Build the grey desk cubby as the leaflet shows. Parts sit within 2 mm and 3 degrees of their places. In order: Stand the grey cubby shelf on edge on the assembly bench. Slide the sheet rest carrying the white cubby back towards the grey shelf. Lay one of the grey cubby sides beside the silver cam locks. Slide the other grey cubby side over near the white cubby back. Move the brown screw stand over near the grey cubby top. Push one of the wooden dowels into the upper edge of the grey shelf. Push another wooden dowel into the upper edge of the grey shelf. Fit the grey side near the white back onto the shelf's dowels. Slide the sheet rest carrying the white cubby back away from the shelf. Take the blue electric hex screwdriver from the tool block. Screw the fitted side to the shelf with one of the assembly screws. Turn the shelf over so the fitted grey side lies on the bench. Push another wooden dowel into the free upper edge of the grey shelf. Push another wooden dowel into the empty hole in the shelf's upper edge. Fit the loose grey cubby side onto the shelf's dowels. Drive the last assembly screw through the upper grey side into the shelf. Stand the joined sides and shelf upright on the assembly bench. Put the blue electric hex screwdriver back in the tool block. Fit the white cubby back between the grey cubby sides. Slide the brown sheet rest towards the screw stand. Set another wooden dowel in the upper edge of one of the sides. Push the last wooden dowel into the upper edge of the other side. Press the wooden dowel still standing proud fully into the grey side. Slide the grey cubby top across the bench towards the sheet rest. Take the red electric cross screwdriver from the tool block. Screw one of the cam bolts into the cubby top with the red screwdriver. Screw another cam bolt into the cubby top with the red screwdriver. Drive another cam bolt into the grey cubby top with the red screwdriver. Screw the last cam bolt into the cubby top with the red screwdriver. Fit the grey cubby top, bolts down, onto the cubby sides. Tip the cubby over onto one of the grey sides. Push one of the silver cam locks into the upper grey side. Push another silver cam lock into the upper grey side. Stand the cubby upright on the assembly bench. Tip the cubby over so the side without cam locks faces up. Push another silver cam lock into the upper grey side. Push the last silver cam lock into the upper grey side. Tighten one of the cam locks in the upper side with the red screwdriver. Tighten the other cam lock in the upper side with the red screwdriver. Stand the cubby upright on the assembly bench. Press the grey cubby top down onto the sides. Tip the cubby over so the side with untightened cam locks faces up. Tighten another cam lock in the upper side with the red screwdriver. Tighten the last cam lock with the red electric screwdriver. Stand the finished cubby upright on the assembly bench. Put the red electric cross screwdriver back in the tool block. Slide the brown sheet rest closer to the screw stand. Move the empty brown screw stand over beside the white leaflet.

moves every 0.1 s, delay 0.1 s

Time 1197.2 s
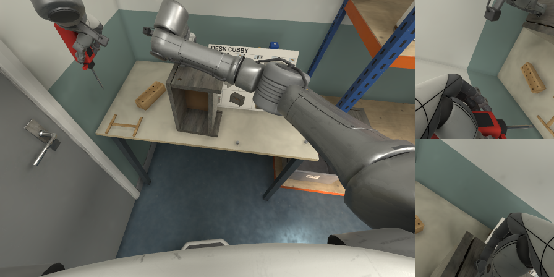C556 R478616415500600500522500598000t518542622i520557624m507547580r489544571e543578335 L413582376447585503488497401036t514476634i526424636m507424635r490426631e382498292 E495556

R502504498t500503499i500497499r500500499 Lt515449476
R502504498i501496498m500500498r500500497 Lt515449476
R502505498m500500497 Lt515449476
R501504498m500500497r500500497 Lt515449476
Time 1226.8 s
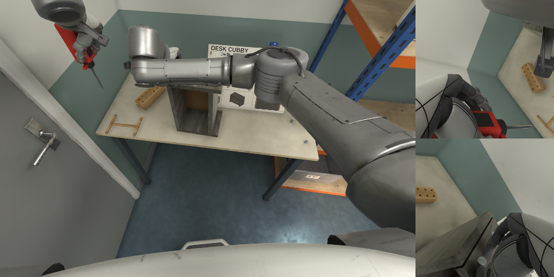C556 R474618395534594502504497600009t517533622i518569624m507547580r489544571e541570337 L413582376447585503488497401036t514476634i526424636m507425635r490426631e383498293 E495556

Lt516449475
Lt516449475
Lt516449475
Lt516449475
Ri500499501 Lt516449475
R502501499 Lt516449475
R503501499 Lt516449475
R503501499499500500500t500499500 Lt516449475
Lt516449475
Lt516449475
Lt516449475
Rt500501500i500501500 Lt516449475
Lt516449475
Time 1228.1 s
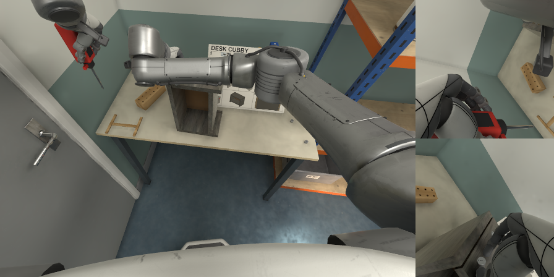C556 R474618395534594501504497600009t517532622i518568623m507547580r489544571e541570337 L413582376447585503488497401036t514476634i526424636m507425635r490426631e383498293 E495556

Lt516449475
Lt516449475
Lt516449475
Rt501503500i500497500 Lt516449475
Rt501505500i500496500 Lt516449475
Lt516449475
R502501498t501504500i501496500 Lt516449475
Rt501504500i501496500 Lt516449475
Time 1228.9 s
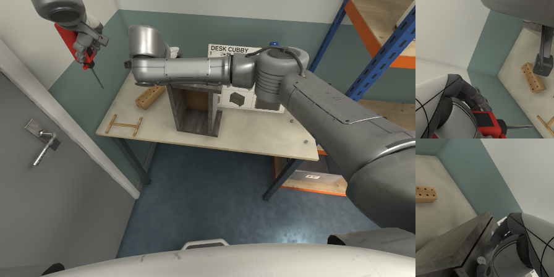C556 R474618395534594501504498600003t517537622i518565623m507547580r489544571e541570337 L413582376447585503488497401036t514476634i526424636m507425635r490426631e383498293 E495556

Rt500504501i500496501 Lt516449475
Rt499500500i499500500 Lt516449475
Rt500502499i500498499m500500499r500500499 Lt516449475
Rt500504498i501496498m500500496r500500497 Lt516449475m498514495
